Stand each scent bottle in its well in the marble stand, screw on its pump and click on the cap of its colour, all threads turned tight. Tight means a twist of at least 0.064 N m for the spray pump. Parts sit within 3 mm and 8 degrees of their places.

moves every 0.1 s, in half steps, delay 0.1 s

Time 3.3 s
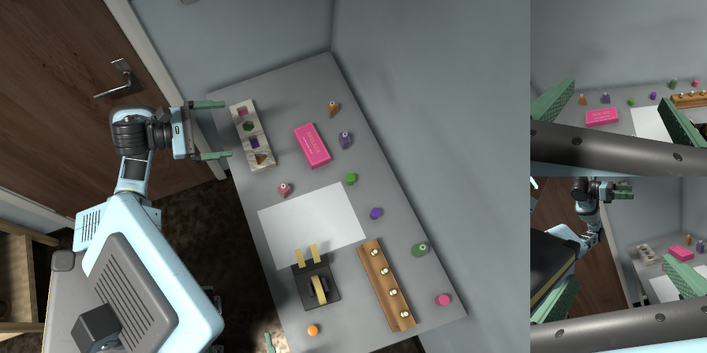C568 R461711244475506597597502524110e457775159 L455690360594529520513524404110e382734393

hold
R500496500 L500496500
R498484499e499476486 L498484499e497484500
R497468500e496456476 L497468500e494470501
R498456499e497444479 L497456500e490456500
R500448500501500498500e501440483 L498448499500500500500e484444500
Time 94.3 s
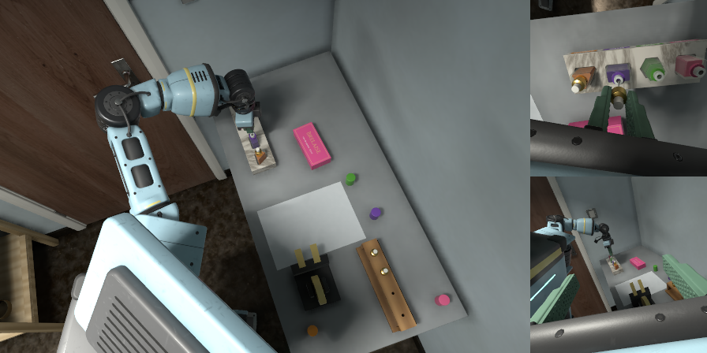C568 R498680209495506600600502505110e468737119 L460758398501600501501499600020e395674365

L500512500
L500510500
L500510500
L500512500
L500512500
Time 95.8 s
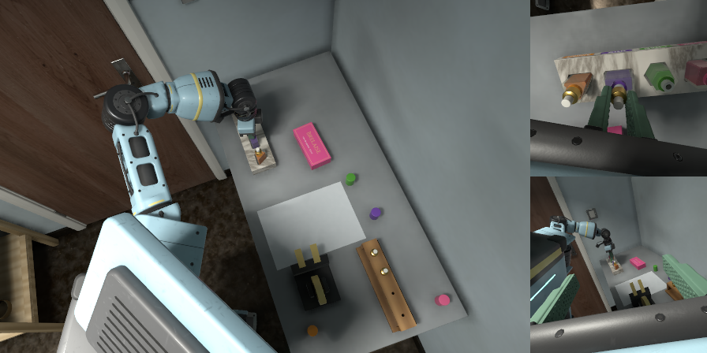C568 R498680209495506600600502505110e468737119 L460767398501600501501499600020e398676366

L500510500
L500508500
hold
hold
L502504499499550498500
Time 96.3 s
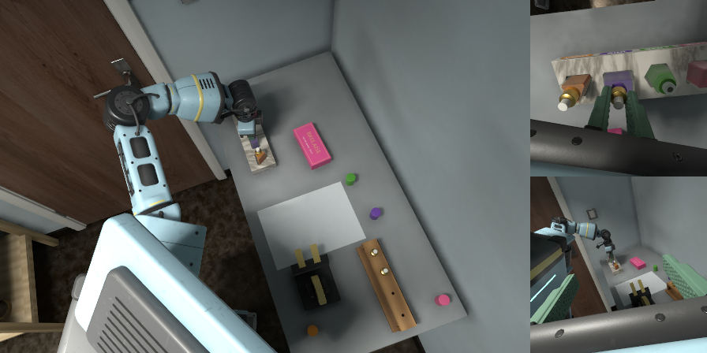C568 R498680209495506600600502505110e469738119 L460769398501600501501499600020e398678367

L502504499499598498500e493512501
L502504499500614500500
L502504499498616501500e496514501
L502504499498616501500
L502504499497616500500e493514501
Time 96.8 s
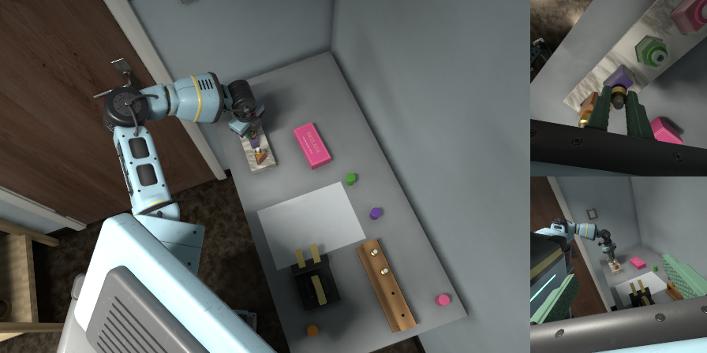C568 R498680209495506600600502505110e468738119 L459769398502600501564498577020e397680367

L502504499499616498500
L502504499500616500500e496512501
L502504496498616501500
L502504499498616501500e494512500
L502504499497616500500
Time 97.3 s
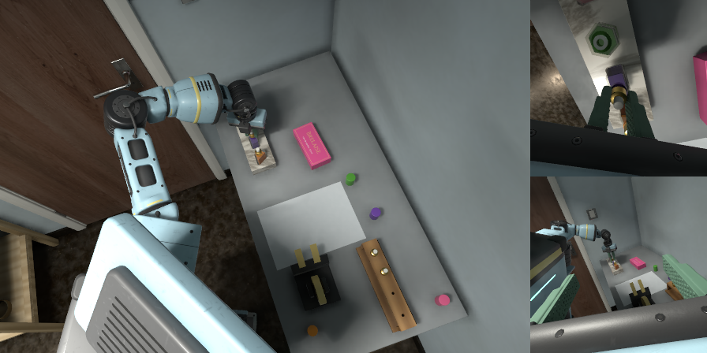C568 R498680209495506600600502505110e468738119 L460769398501600501598499480020e396682367

L502504499497616500500e496512501
L502504499500616500500
L502504499500616500500e497510500
L502504499498616501500
L502504499498616501500e497510500
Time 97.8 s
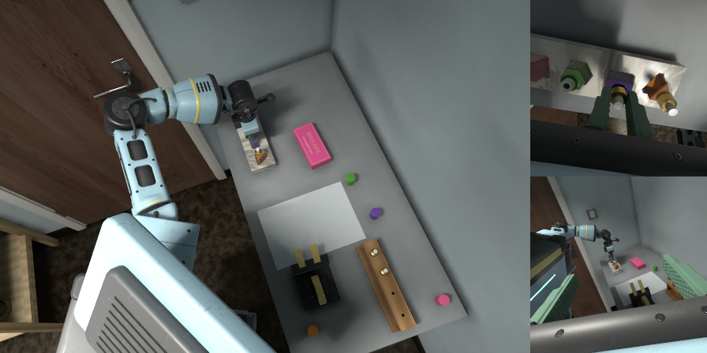C568 R498680209495506600600502505110e468738119 L460769398501600501528500404020e394685367

L502504499497616500500
L502504499497616500500e498510501
L502504499498616501500
L502504499500618500500e497508500
L502504499500618500500
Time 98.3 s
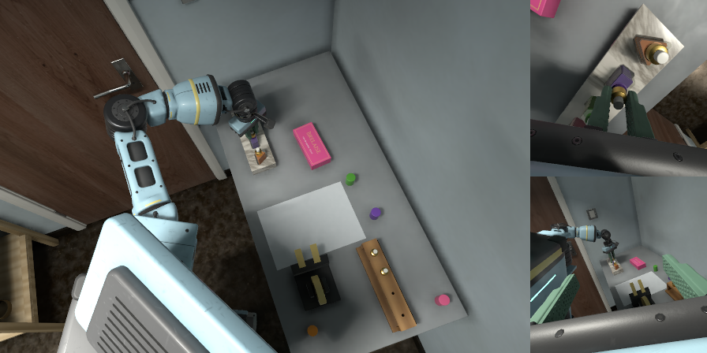C568 R498680209495506600600502505110e469737119 L460769398501600501421501439020e394686367

L502504499498616501500e497508500
L502504499498616501500
L500504500497616500500e497508500
L500504500497616500500
L502504499500608500510e497508500
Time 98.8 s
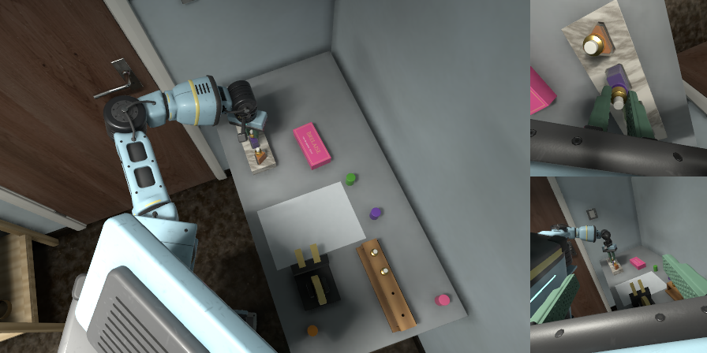C568 R498680209495506600600502505110e469738119 L460769398501600501405501532020e393688367

L502504499500564500509
L500502500500512500500
L500500500500452500500
L500500500500408500500e504496502
L500500500500388500500
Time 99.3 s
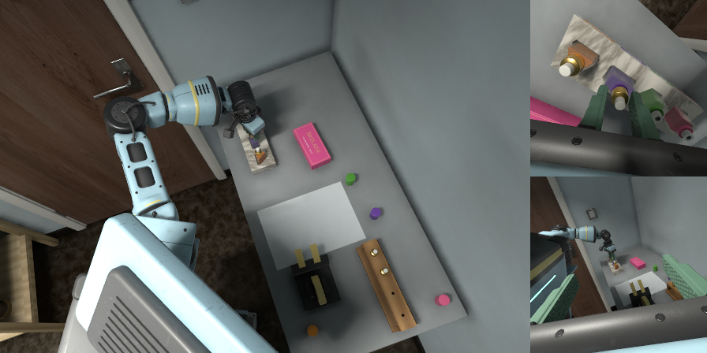C568 R498680209495506600600502505110e469738119 L460770398501600501428501570029e393688367

L500500500502384499500e500496500
L500500500502384499500
L500500500500384500500e503498500
L500500500500384500500
L500498500500384500500e503496500
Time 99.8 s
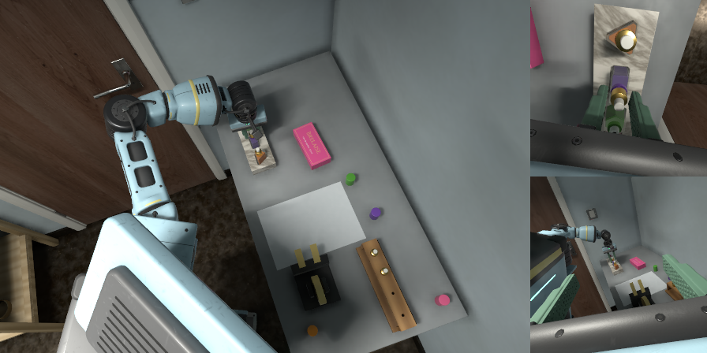C568 R498680209495506600600502505110e468738119 L460770398501600501402501480029e394687367

L500498500500384500500
L500500500502384499500e504496502
L500502500503386500500
L500500500500384500500e503496500
L500500500500384500500
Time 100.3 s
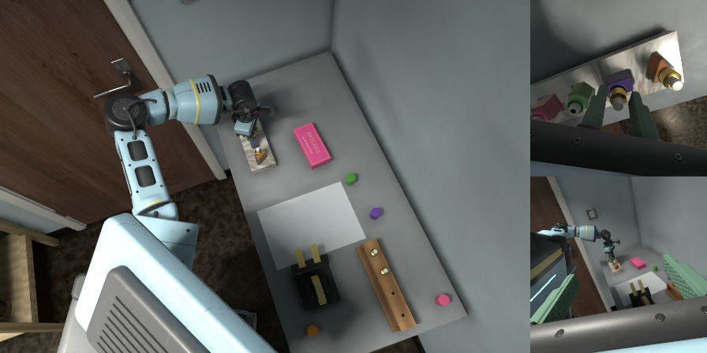C568 R498680209495506600600502505110e468737119 L460770398501600501484501401029e394685367

L500500500502384499500e503494500
L499500498502384499500
L500500500500384500500e503494500
L500500500500386500500
L500500500501386502500e503494500
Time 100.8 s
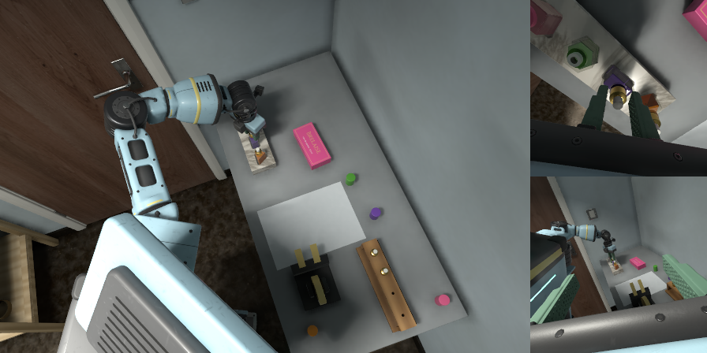C568 R498680209495506600600502505110e469738119 L460770398502600500581499441029e395683367

L500500500501384502500
L500500500502384499500e506492500
L500500500502384499500
L500500500500384500500e506492500
L500500500500384500500
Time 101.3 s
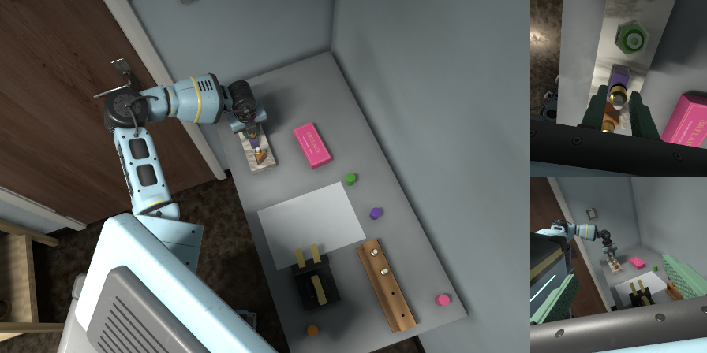C568 R498680209495506600600502505110e469738119 L460770398502600501589498545029e396681367

L500500500500384500500e506490500
L500500500500384500500
L500500500500392500484e504490499
L500500500501432502500
L500500500500474500500
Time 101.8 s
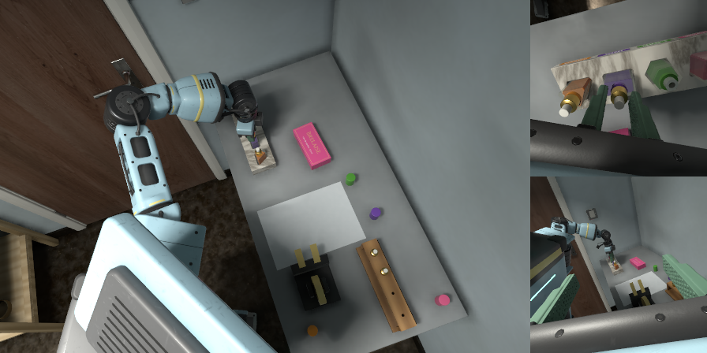C568 R498680209495506600600502505110e468738119 L460770398502600500502500600028e398678367

L500500500500494500500
hold
hold
L500500500500500500490
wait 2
L500500500500550500500
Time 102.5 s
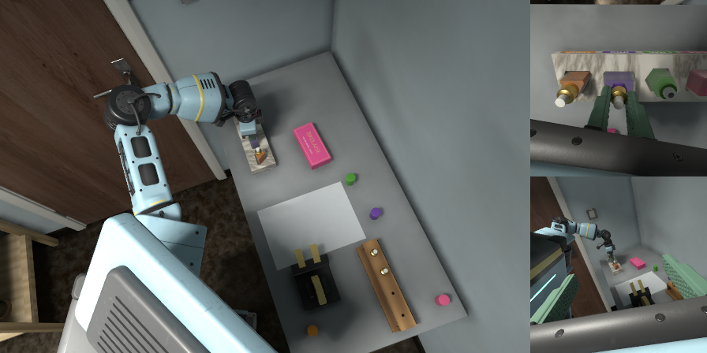C568 R498680209495506600600502505110e468738119 L460770398501600500490500600020e399678367

L500500500500598500500e492512499
L500500500500614500500
L500500500500616500500e493514501
L500500500500618500500
L500500500499616498500e493512501
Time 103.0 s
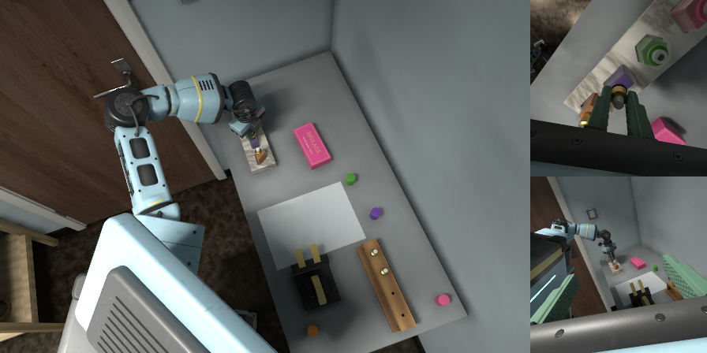C568 R498680209495506600600502505110e469738119 L460770398501600501573499568020e397680367

L502500499497616500500
L502500499500616500500e494512500
L500500500500616500500
L500500500499616498500e494512500
L501500502500618500500
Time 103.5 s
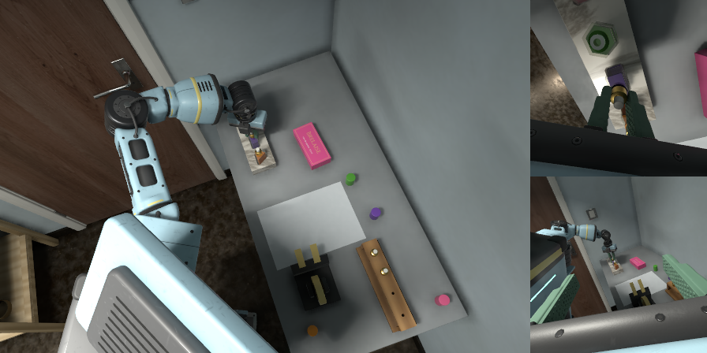C568 R498680209495506600600502505110e469738119 L460770398501600500594499465020e396682367

L501500502500618500500e494510500
L502500499498616501500
L502500499497616500500e494510500
L500500500497616500500
L500500500499616498500e494508500
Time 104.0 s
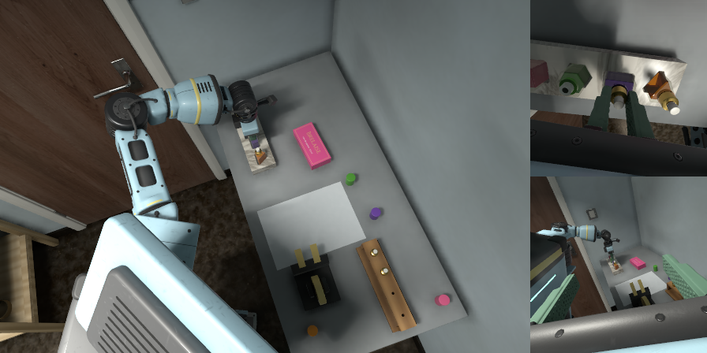C568 R498680209495506600600502505110e469738119 L460770398501600500511500401020e395685367

L500500500500616500500
L502500499500616500500e497508500
L502500499498616501500
L500500500498618501500e497510500
L500500500497618500500
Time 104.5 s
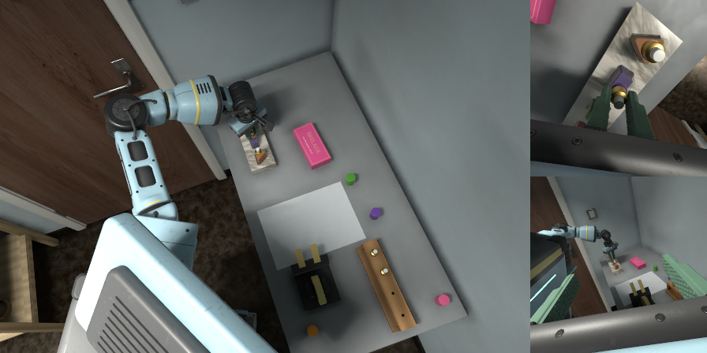C568 R498680209495506600600502505110e468738119 L460770398501600501423501436020e394686367

L500500500499616498500e497508500
L500500500500616500500
L500500500500616500500e497506500
L503500500498616501500
L503500500498608501510e497508500
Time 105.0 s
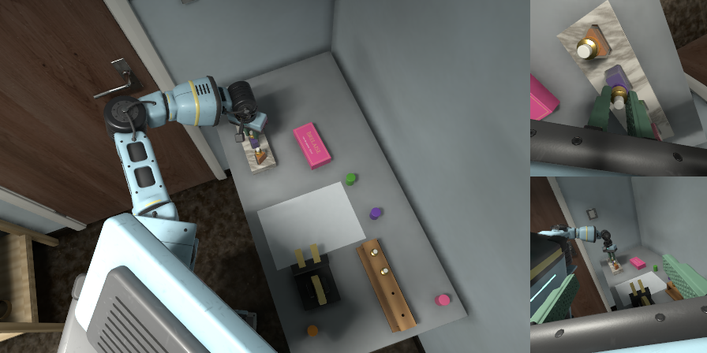C568 R498680209495506600600502505110e469737119 L459770398501600501414501551020e393688367

L500500500500566500509
L500500500499512498500
L498500501500452500500
L500500500502406499500e500496500
L502500499502388499500
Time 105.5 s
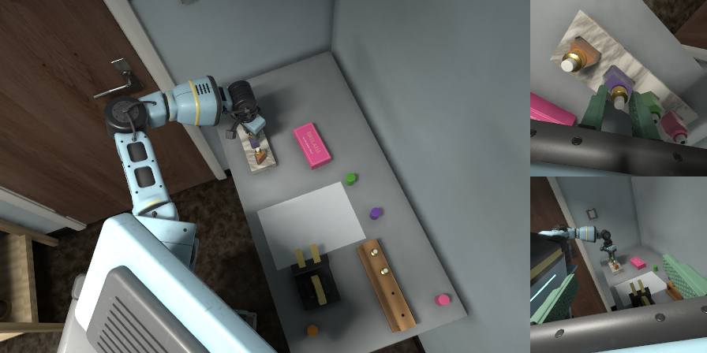C568 R498680209495506600600502505110e468738119 L460770398501600500428501570029e393689367

L500500500500384500500e503496500
L500500500500384500500
L500500500502384499500e499494498
L499500498502384499500
L500500500500384500500e500498500
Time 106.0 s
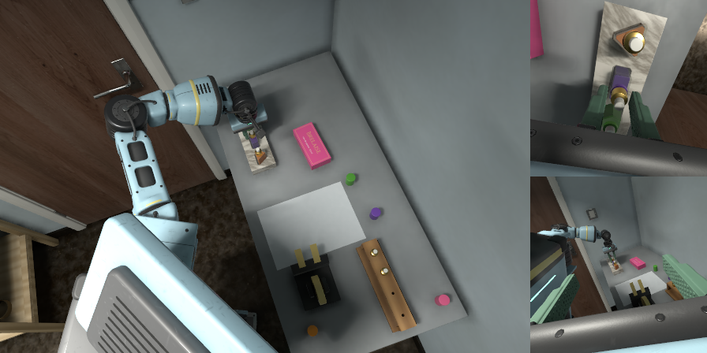C568 R498680209495506600600502505110e469738119 L460770398501600501409502459029e394687367

L500500500500384500500
L500500500500384500500e503496500
L500500500500384500500
L500500500502384499500e503494500
L500500500503384500500
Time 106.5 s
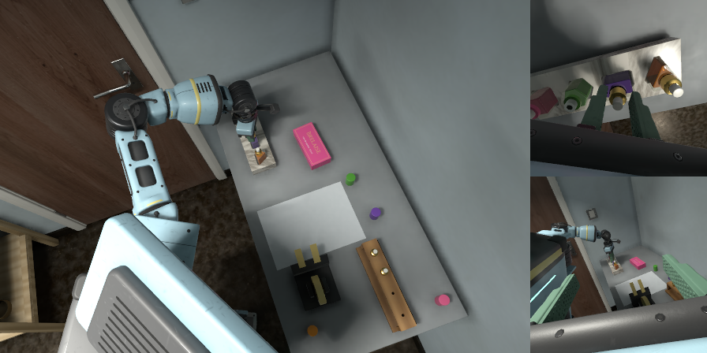C568 R498680209495506600600502505110e469738119 L460770398501600500496500400029e395686367

L500500500501386502500e503496500
L500500500500386500500
L500500500502384499500e503494500
L500500500502384499500
L500500500500384500500e503492500
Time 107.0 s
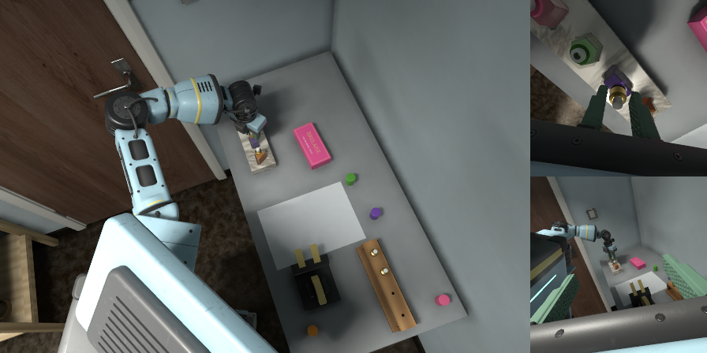C568 R498680209495506600600502505110e469738119 L460770398501600500581499441029e395684367

L500500500500384500500
L500500500500384500500e506492500
L500500500500384500500
L500500500501384502500e506492500
L500500500503384500500
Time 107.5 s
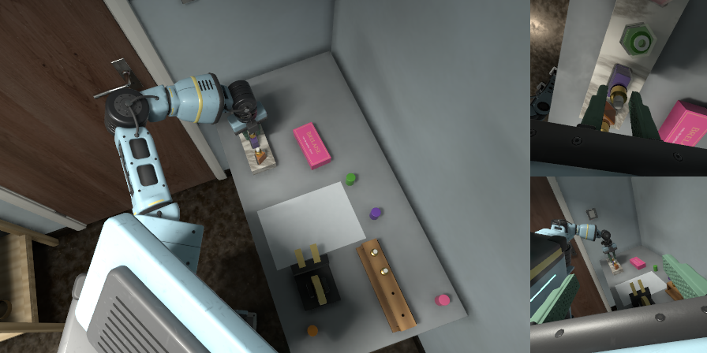C568 R498680209495506600600502505110e469738119 L460770398501600500583499555029e397681367

L500500500502384499500e504490499
L497500500500384500500
L500500500500392500483e506492500
L500500500500432500500
L500500500500474500500
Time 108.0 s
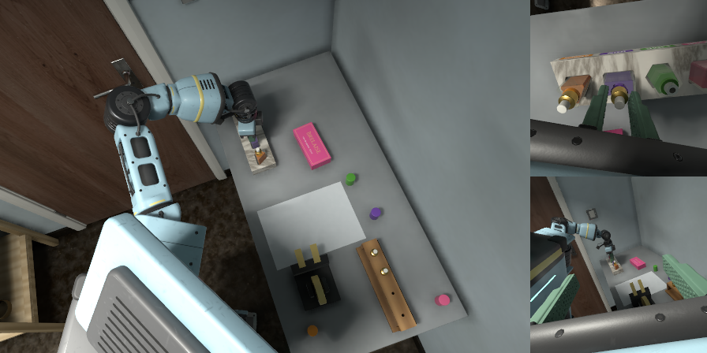C568 R498680209495506600600502505110e469738119 L460770398502600500502500600027e398678367

L500500500500494500500
hold
L500500500500500500500
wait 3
L500500500500550500500
L500500500500598500500e493512501
